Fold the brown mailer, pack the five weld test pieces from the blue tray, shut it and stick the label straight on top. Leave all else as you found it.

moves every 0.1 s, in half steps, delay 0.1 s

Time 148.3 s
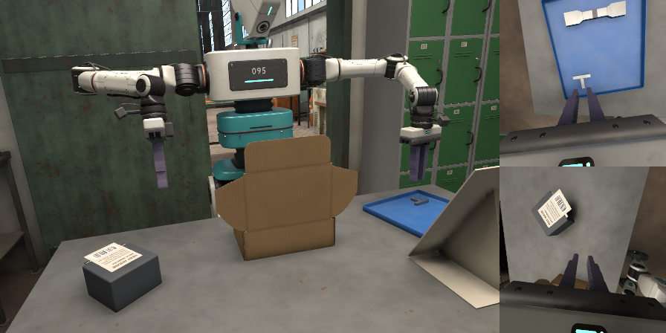C516 R439572460506596474480527594022e374500520 L633597510500600500408500460020e640505581

L497564500
L499552499499502499500
L499540501
L500520500
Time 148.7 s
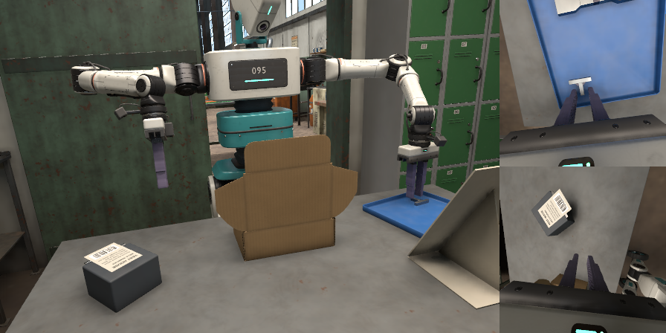C516 R439572460506596474480527594022e374500520 L632610510500600501408500462028e640507575

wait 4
L500500500500500500472
hold
hold
hold
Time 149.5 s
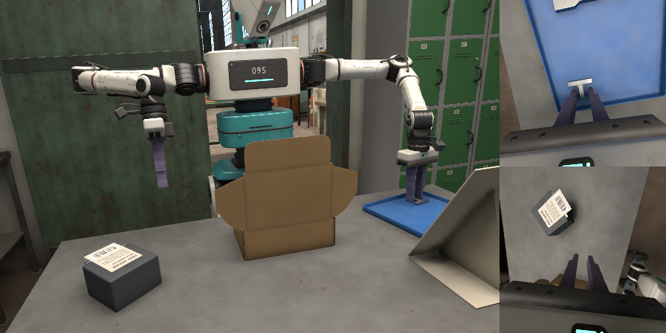C516 R439572460506596474480527594022e374500520 L632613510500600500408500462028e639507574

hold
hold
hold
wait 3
L500484500
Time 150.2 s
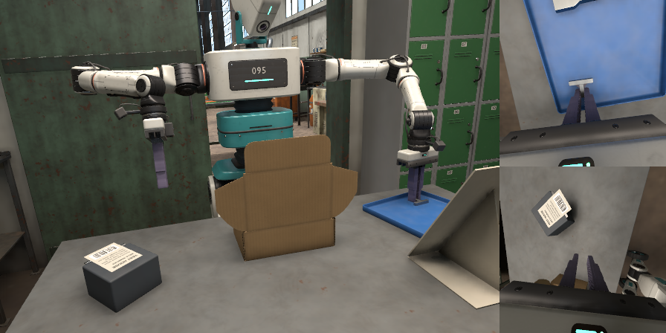C516 R439572460506596474480527594022e373500520 L632613510500600500408500462009e639507574

L500466500
L500446500
L493434499
L455444491501502501500
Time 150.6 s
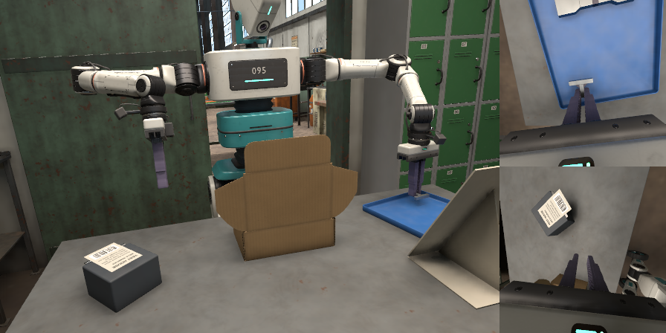C516 R439572460506596474480527594022e374500520 L632606510500600500408500462009e640506578

L415464483501504501500
L395474477500504500500
Re500502500 L394474478500504500500e496486448
L395474480500504500500e495482441
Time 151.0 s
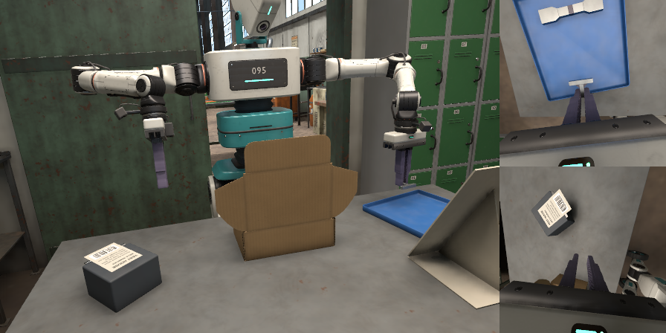C516 R439572460506596474480527594022e374500520 L617597507500600500407500464009e640505574

L395474480501504501500e492484435
L394474478500504503500e486486429
L394472478500504503500
L395474480500504500500
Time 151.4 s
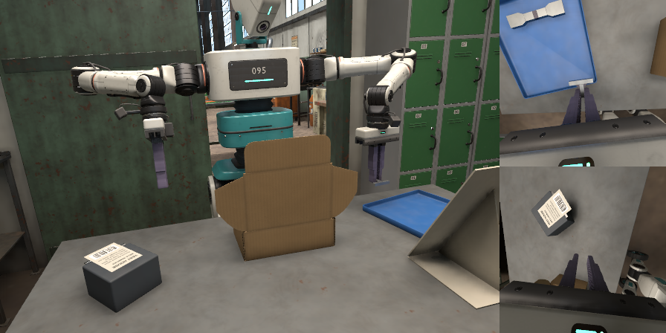C516 R439572460506596474480527594022e374500520 L594591503500600500406500467009e637501559

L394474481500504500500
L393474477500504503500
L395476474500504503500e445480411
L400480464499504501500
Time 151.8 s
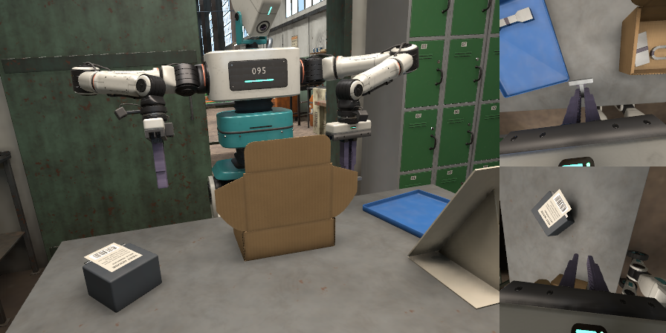C516 R439572460506596474480527594022e374500520 L570585498500600501405500469009e629498540

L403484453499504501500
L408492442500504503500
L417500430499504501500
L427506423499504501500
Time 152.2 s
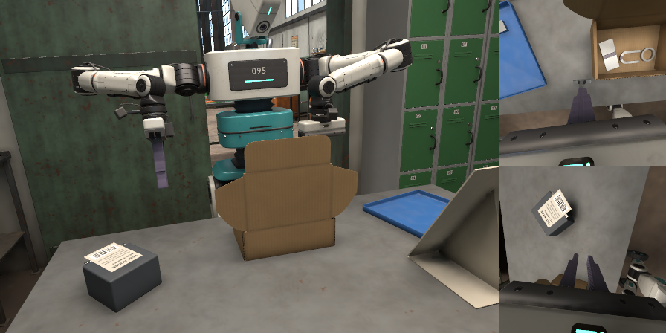C516 R439572460506596474480527594022e374500520 L549582488500600501404500472000e614496521

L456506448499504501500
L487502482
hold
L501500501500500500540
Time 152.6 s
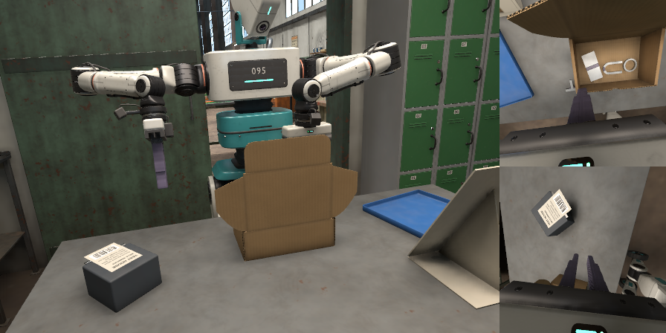C516 R439572459506596474480527594022e374500520 L538582478500600501403500475000e602498512

L506502514499500499540
L517506534494500497540
L528510545490498499540
L528512548492498500540
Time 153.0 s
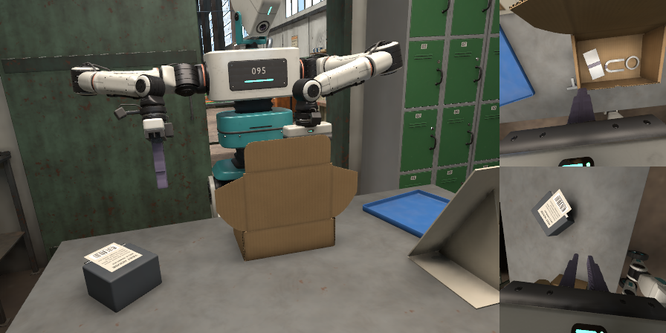C516 R439572459506596474480527594022e373500520 L540583481501600499403501475000e605498514

L525524540493498499540
L521536527493498499536
L513530516496500499500
L506512506
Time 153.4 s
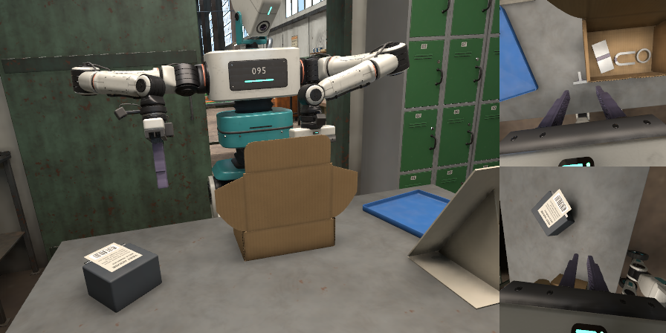C516 R439572460506596474480527594022e373500520 L546588490502600492404499473072e612499519

hold
L500500500
L500502500
L500518500
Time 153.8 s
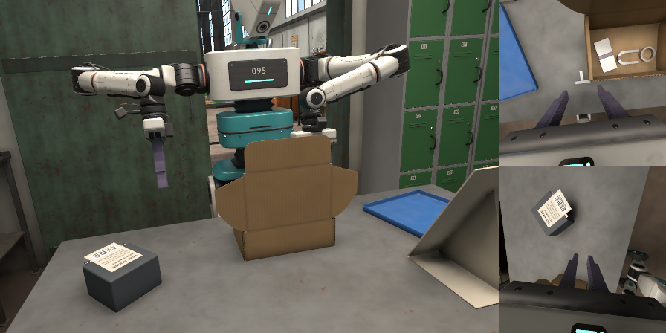C516 R439572460506596474480527594022e373500520 L546590491502600492404499473072e613500520

L500544497
L500558497
L500560497
L500560497
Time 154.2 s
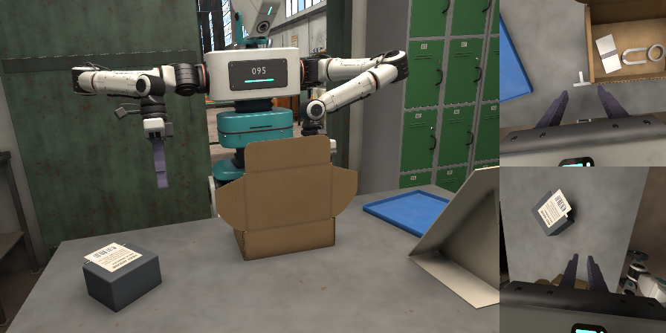C516 R439572460506596474480527594022e373500520 L546599490502600492404500474072e612505519

L501560496
L500552497
L499540499e487518493
L500526500
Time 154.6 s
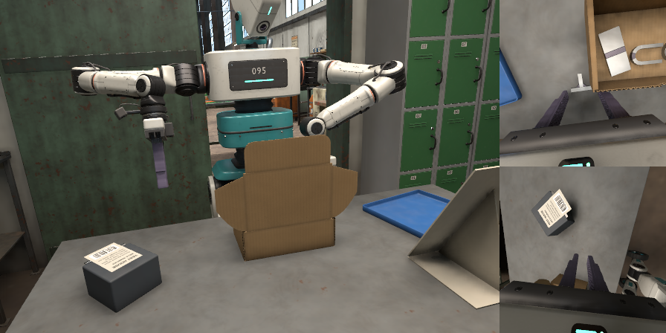C516 R439572460506596474480527594022e373500520 L546612490502600492404500474072e610512517

hold
hold
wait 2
L500500500500500500460
L500500500500500500460
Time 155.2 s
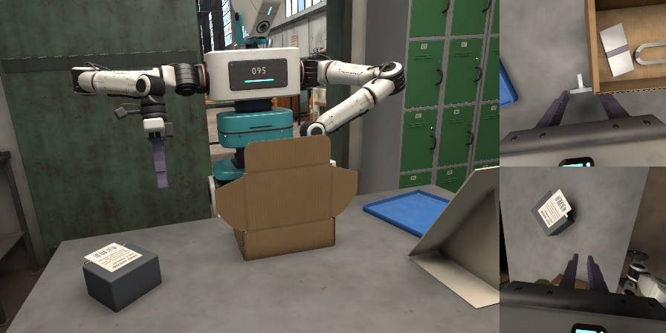C516 R439572460506596474480527594022e373500520 L546614490502600492404500474072e609513517

L500500500500500500460
hold
L500500500500500500490
L501500501500500500490
L500500500500500500490
L500500500
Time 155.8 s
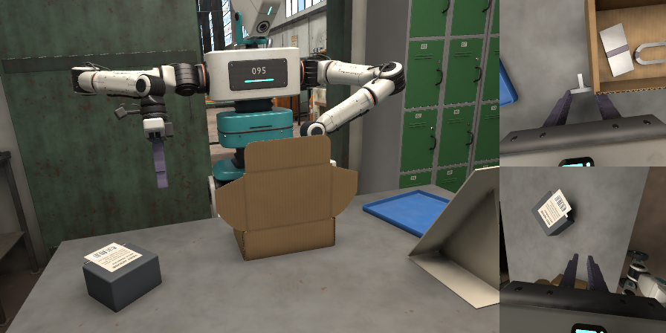C516 R439572460506596474480527594022e373500520 L546614490502600492404499474055e609513517

hold
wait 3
L500484500
L500464503
L500438503
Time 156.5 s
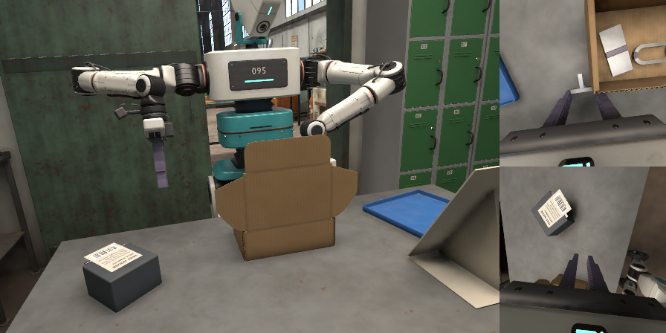C516 R439572460506596474480527594022e373500520 L546611490502600492404499474055e609512517

L500416503
L499406501
L496408499
L480424480501502499500
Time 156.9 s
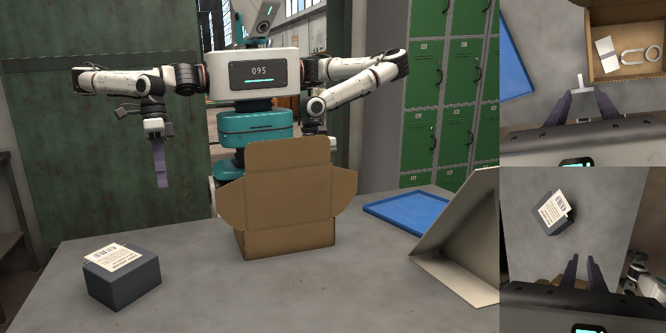C516 R439572460506596474480527594022e373500520 L546593490501600491404499474055e612503519

L461446457
L445474439500502500500
L439492431
L439502428499504501500e431506459
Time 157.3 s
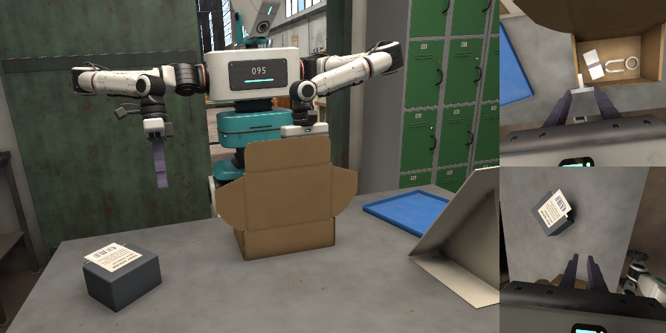C516 R439572460506596474480527594022e373500520 L537584480502600492403500475055e605498514

L438502426497504500500e425504462
L438504429497504500500
L438506429
L439516431499502501500
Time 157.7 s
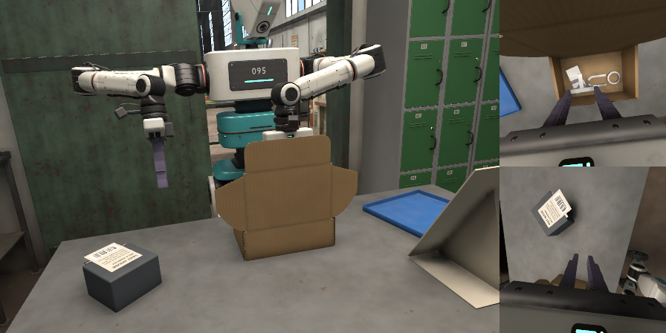C516 R439572460506596474480527594022e374500520 L523584465502600492403500477055e589499505

L445526436
L466520460497502500500
hold
hold
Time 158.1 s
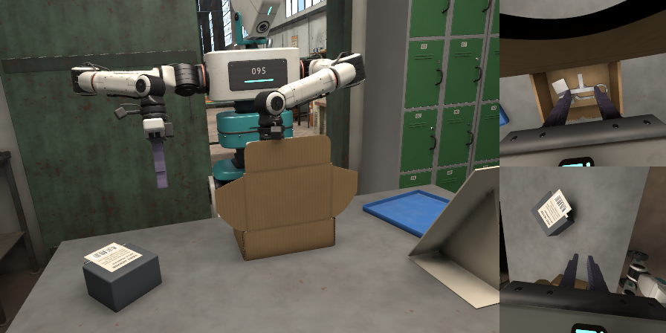C516 R439572459506596474480527594022e374500520 L514588454502600492402500479055e573504501

hold
hold
hold
L503512494
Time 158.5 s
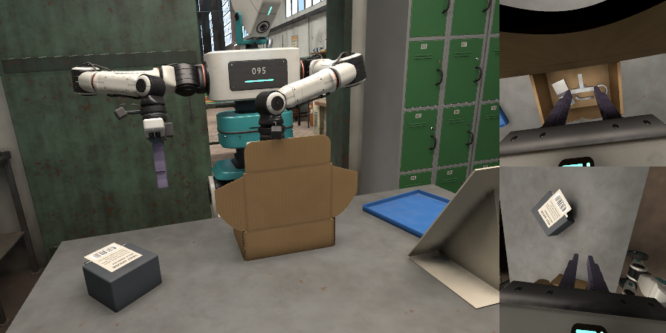C516 R439572460506596474480527594022e373500520 L514588454502600491402500479055e573504501

L503528489
L500552492
L499574499
L500584500
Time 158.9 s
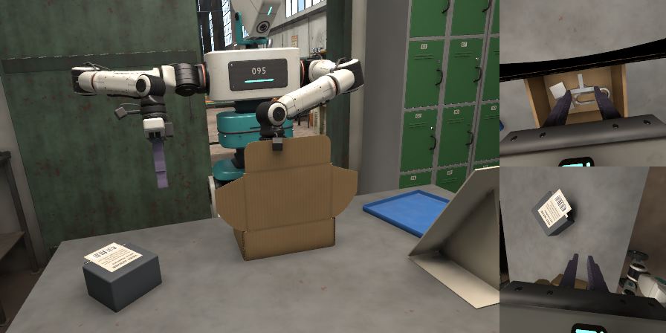C516 R439572460506596474480527594022e373500520 L514596453502600492402500479055e572508501

L500580500
L500558500
L500534500
L500516500
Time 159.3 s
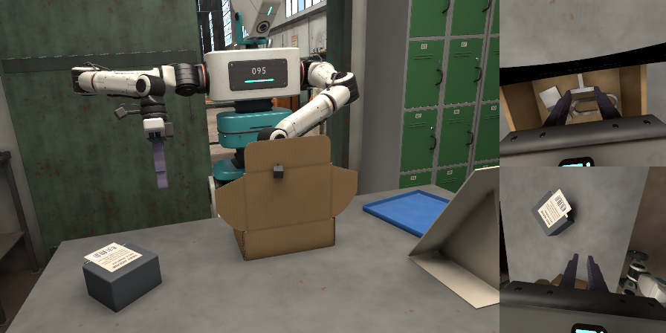C516 R439572460506596474480527594022e373500520 L514611453502600492402500479055e569518502

L500508500
hold
hold
hold
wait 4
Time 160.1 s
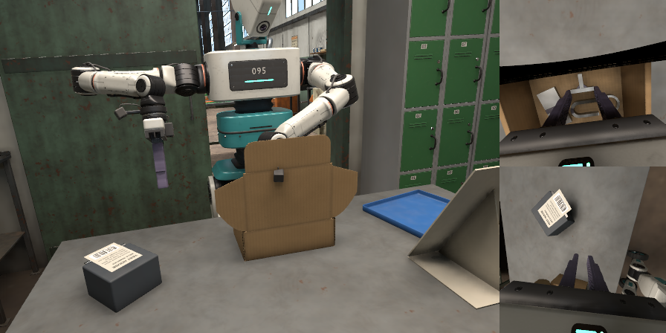C516 R439572460506596474480527594022e373500520 L514613453502600492402500479055e568519502

L500500500500500500513
hold
hold
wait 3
L500476500
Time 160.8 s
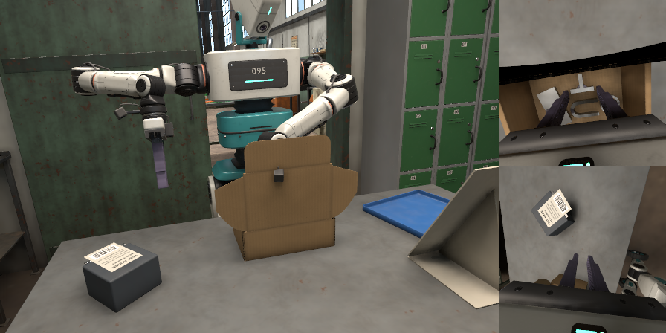C516 R439572460506596474480527594022e373500520 L514613453502600492402500479068e568519502

L500432500
L501402501
L501396501
L504406516501492501500
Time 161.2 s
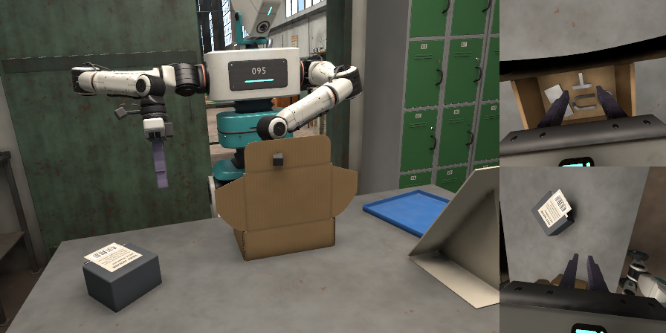C516 R439572460506596474480527594022e373500520 L514600453502600491402500479068e571512501

L511418540501478501500
L530440561501468501500
L552466572503464500500
L569488575504462501500
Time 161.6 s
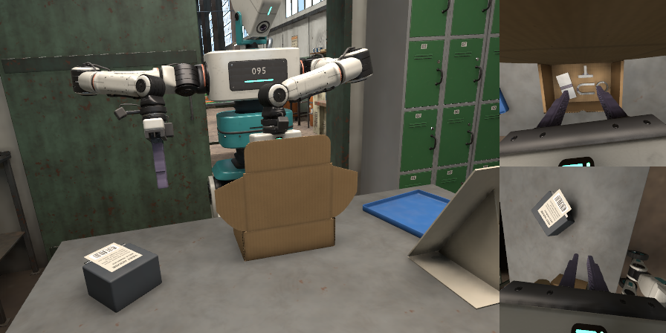C516 R439572460506596474480527594022e373500520 L517582460502600491406498465068e580500503

L578498575503462503500e588478537
L580502575504464501500
L579502574504464501500
L582504568504464501500
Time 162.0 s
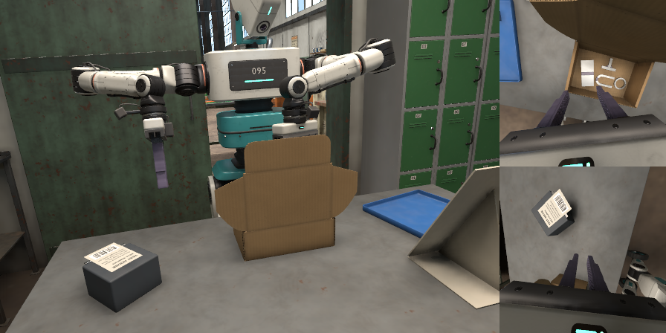C516 R439572460507596474480527594022e373500520 L533580477502600492420497441068e599496511

L587504560503464500500
L595508544503464500500
L602512523504464501500
L603514499503464503500
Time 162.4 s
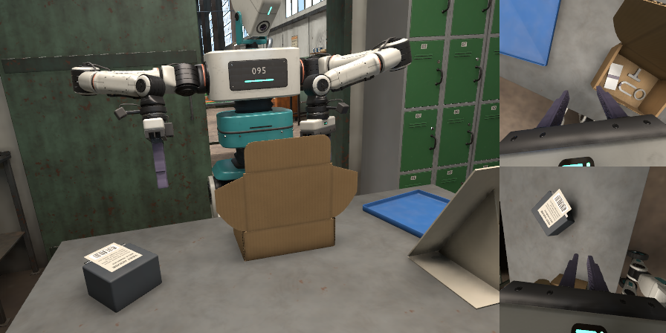C516 R439572460507596474480527594022e373500520 L552581489503600494439497421068e617495524

L600516482501464501500
L599516469503464500500e530502544
L598516465503464500500
L598514462500464500500
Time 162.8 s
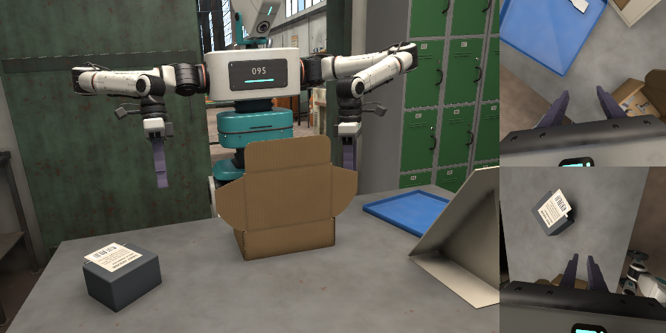C516 R439572460506596474480527594022e373501520 L575584486502600496463497407068e627498537

L599514464500464500500
L599516464501464501500
L598516462501464501500
L596516461500466500500
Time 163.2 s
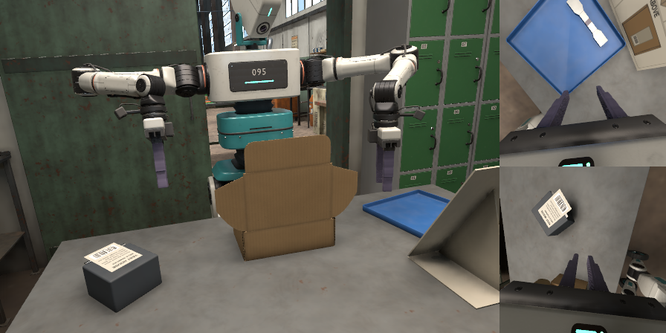C516 R439572460506596474480527594022e373501520 L597587478501600498490498401068e631500542

L596516464500466500500
L598514462500464500500e493504487
L598516462500464500500
L596516461500464500500
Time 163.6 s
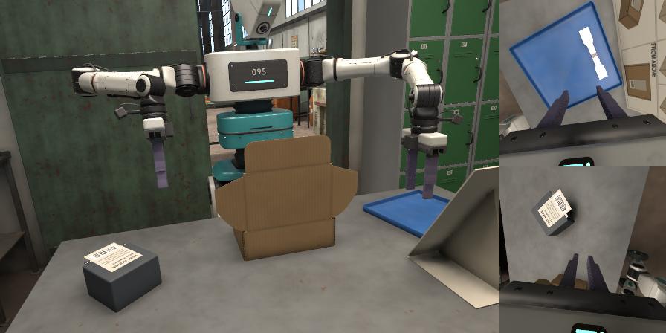C516 R439572460506596474480527594022e373501520 L618591470500600500517500401068e630503541

L596518464500464500500
L574512472500474500500
L534504486499488499500
hold
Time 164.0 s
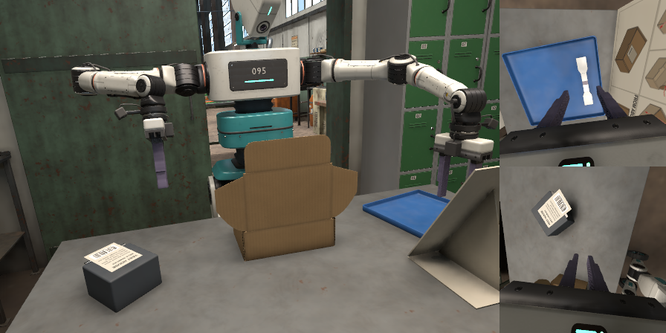C516 R439572460506596474480527594022e373500520 L638594462499600501541501409068e625507533

hold
hold
L500520497500500500467
L499538499
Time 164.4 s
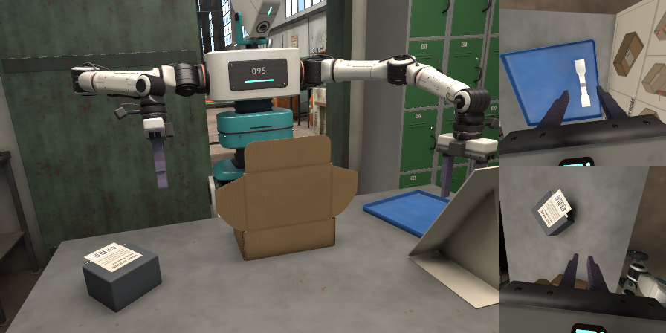C516 R439572460506596474480527594022e373500520 L638594462500600500542500409068e625507533

L497544500
L497542497
L497542497
L497542500
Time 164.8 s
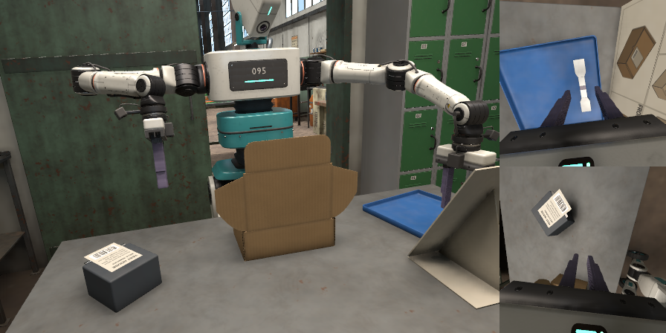C516 R439572460506596474480527594022e373500520 L638603461499600500542500409049e623512531

L499542499
L500540500
L500524500
hold
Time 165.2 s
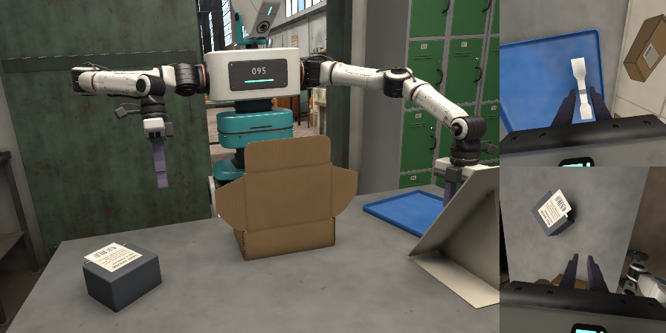C516 R439572460506596474480527594022e373500520 L638612461499600500542500409035e621517529

L500500500
hold
L500500500500500500465
hold
hold
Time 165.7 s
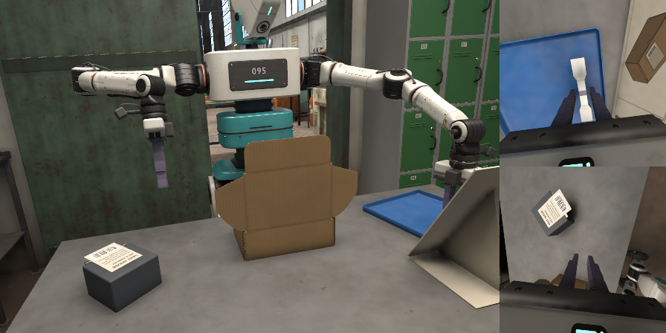C516 R439572460506596474480527594022e373500520 L638613461499600500542500409035e620518529

hold
hold
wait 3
L500484500
L500466500
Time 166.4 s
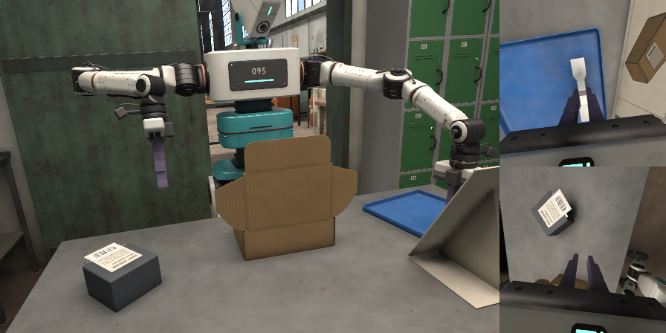C516 R439572460506596474480527594022e373500520 L638613461499600500542500409018e620518529

L500442500
L493428501
L458442511500504500500
L421464522500508500500
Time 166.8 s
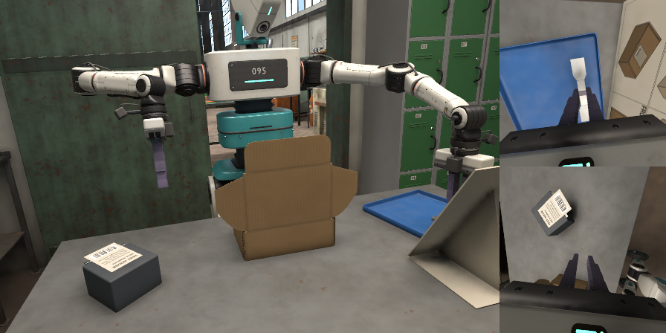C516 R439572460506596474480527594022e373500520 L637602461500600500542500409018e624512532

L404474528500512500500e520466526
L401474528501512501500
L399474529501510501500
L401476528501512501500
